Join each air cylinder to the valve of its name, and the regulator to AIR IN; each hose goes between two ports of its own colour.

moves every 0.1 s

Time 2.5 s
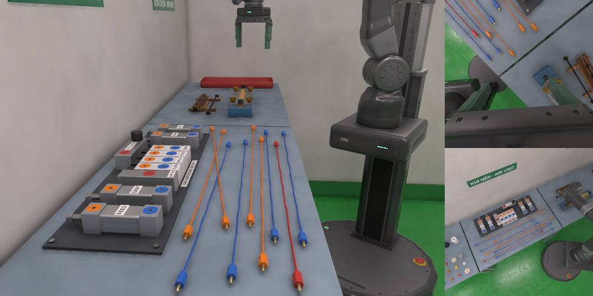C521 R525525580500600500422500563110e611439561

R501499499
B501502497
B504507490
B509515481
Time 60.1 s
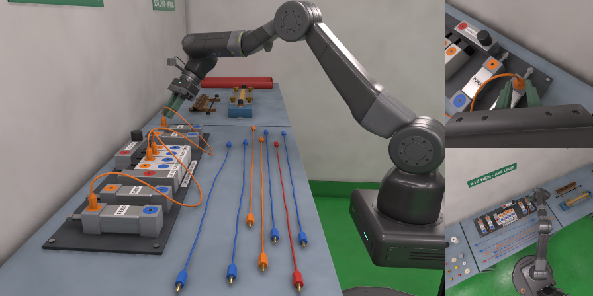C521 R451576541447576463442499581024e549502503

R511462506510495494500
R510458505513494493500
R509458504515493492500
R510458502515492491500
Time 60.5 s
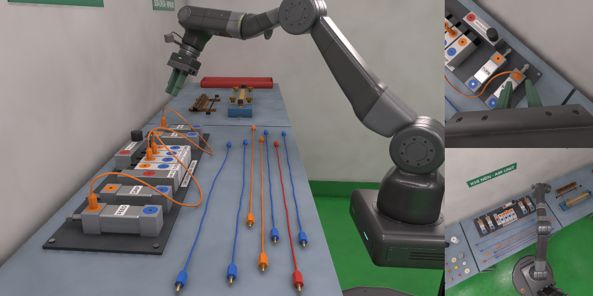C521 R456556544460589476433490574024e551497498

R513464497515492491500
R518473491516492492500
R524482483516492492500
R529491477515493491500
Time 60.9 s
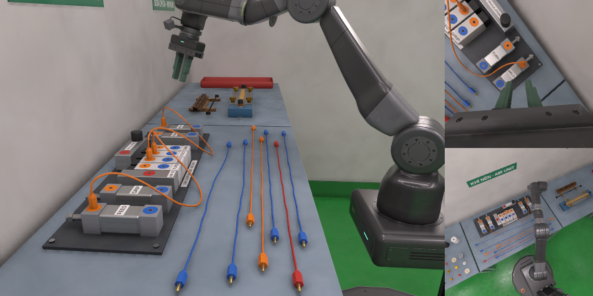C521 R465546539474596494423483562024e554490489

R533497472515493491500
R535501470516492491500
R537503469516492491500
R536504469515493491500
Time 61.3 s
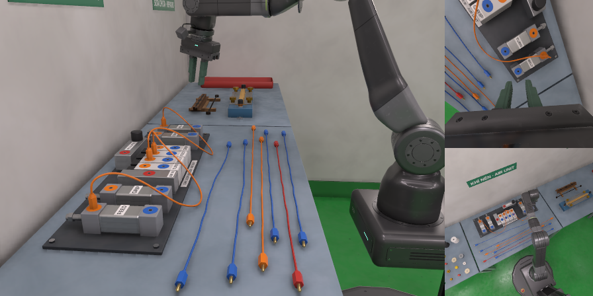C521 R480547526487598515414481548024e567478475

R534506471515493492500
R531510474516492492500
R528516477516492491500
R524522480515493491500
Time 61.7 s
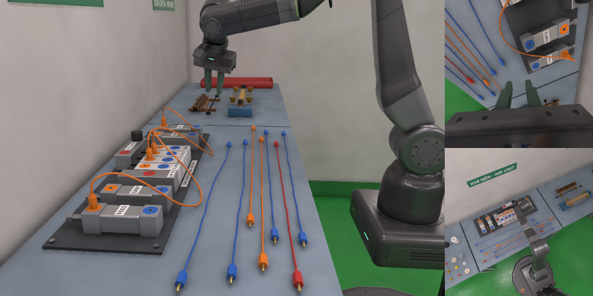C521 R493553515496593538407482533024e578472464

R520529485515493491500
R516535489515493491500
R513539491515492491500
R511541493515492492500
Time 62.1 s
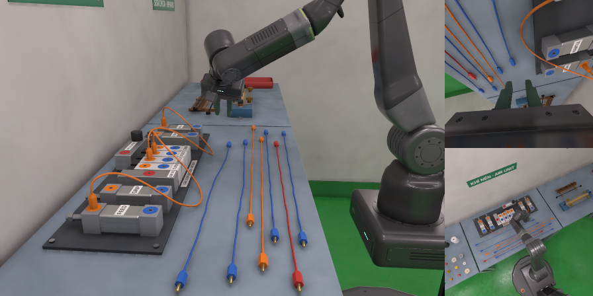C521 R500569511502581558402490518024e575472460

R510540495515493492500
R508537499515493492500
R505528502513493493500
R502517503509495495500
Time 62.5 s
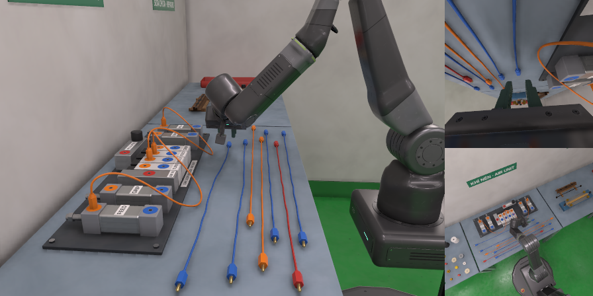C521 R502584510504567574400498506024e563478457

R501508503505497497500
R501502501502499499500
hold
R501499500
hold
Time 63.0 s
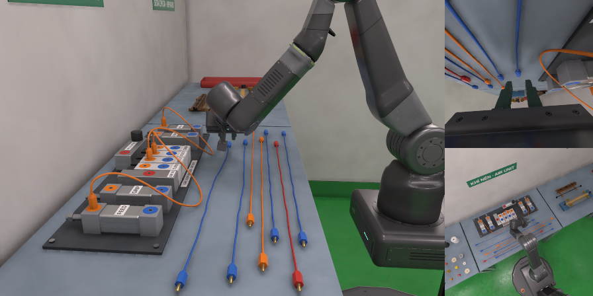C521 R502585511503565576400500505024e561480457

hold
hold
R502500502
hold
hold
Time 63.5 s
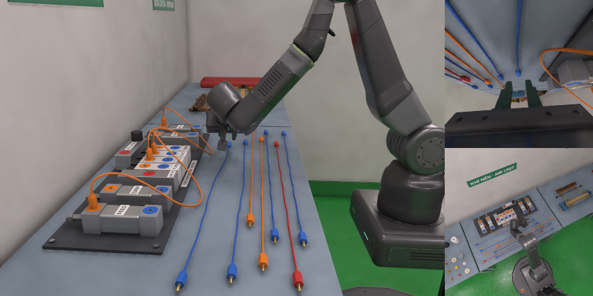C521 R502585511504565576400500505024e561480457

hold
R501503507
R502507515
R502511521
R503513523500501500500
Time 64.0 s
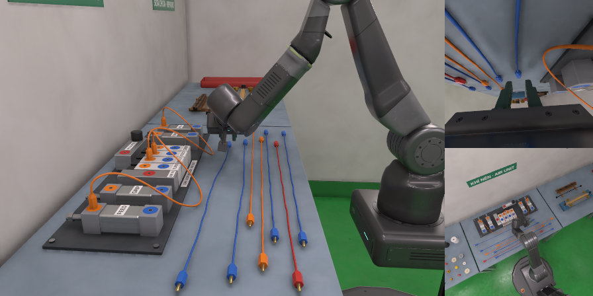C521 R503588517504565576400500505024e558481461

R502514519
R501513512
R502509507
R502506503
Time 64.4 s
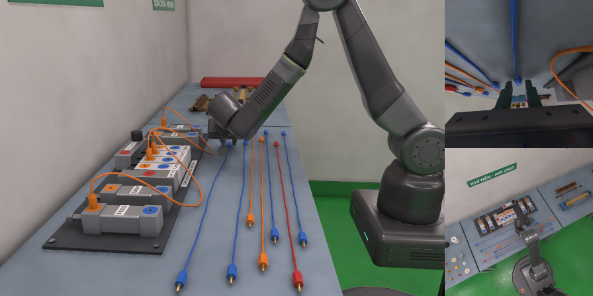C521 R503594523504565576400500506024e555484465

R501503501
hold
hold
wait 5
R500500499500500500476
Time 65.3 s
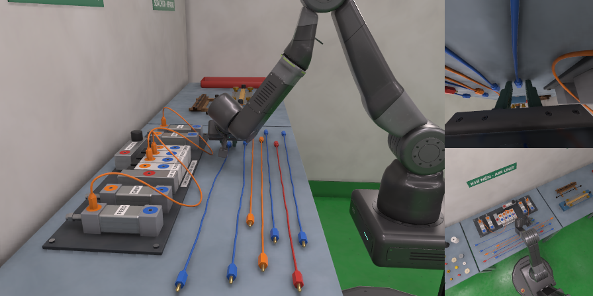C521 R503595524504565576400500506024e554485465

hold
hold
R501499500
hold
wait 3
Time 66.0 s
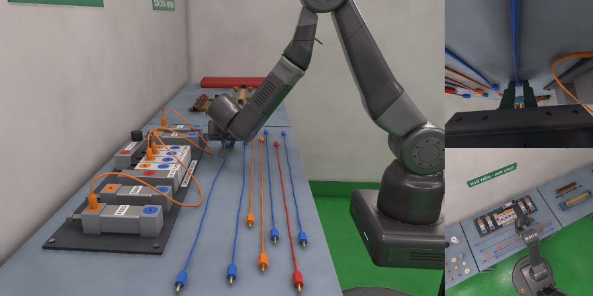C521 R503595524504565576400500506014e554485465

R501491497499500501500
R500481494497501501500
R498471490494502502500
R496465487490502503500
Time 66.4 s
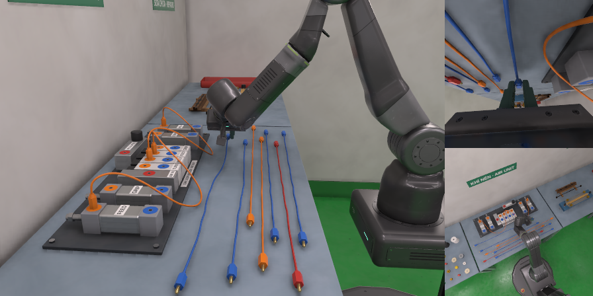C521 R502585520504570571400498508014e560481463

R493462486487503504500
R491463486485504504500
R489464485484504504500
R488464484483504505500
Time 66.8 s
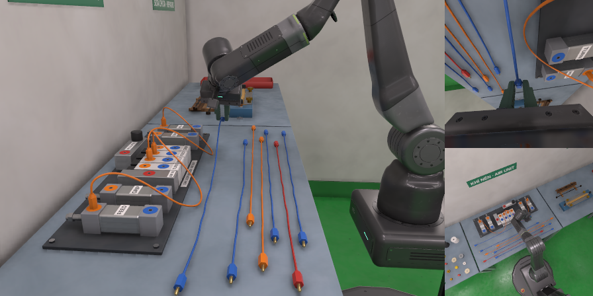C521 R498569514502585553401494514014e571474461

R488465483482504506500
R487466482482504505500
R485469480483504505500
R483472478483504505500
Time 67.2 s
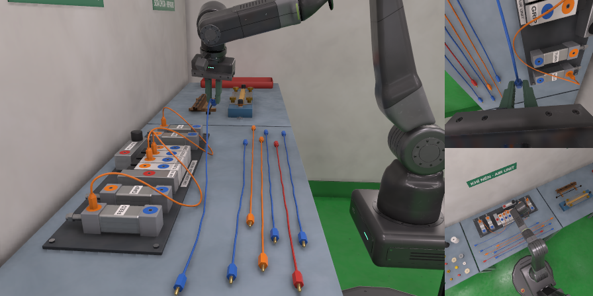C521 R491555505497596529403491522014e576472462

R481476476483504505500
R480480475482505505500
R477484473482505505500
R475487470483504506500
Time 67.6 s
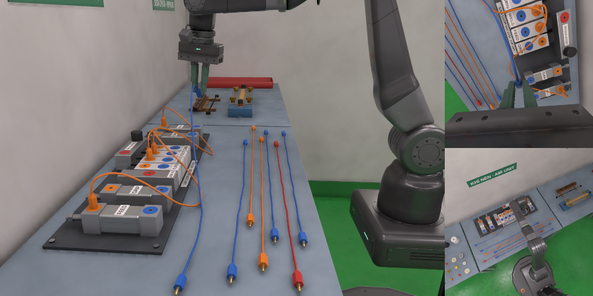C521 R483547495492600506405491530014e574473463

R474491467483504506500
R473493466482504506500
R473496468482504505500
R475499470482504505500
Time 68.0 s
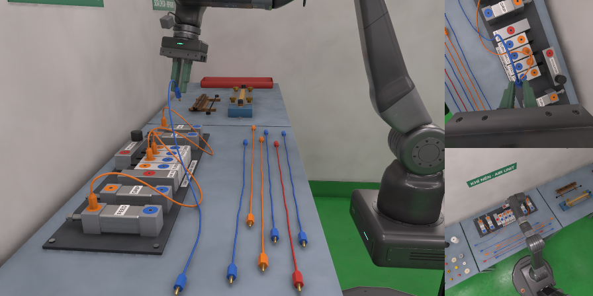C521 R469544479483596477408493539014e568476464

R480507477482504506500
R487517486483505506500
R495527495483505505500
R500534501484504505500
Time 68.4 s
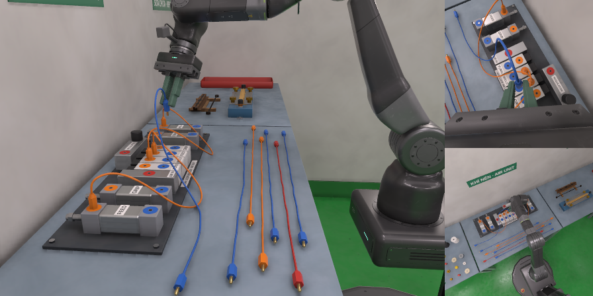C521 R464551474474587457411496546014e564478467

R502538504486503505500
R503539503490502503500
R503536501494502502500
R503531500496501501500
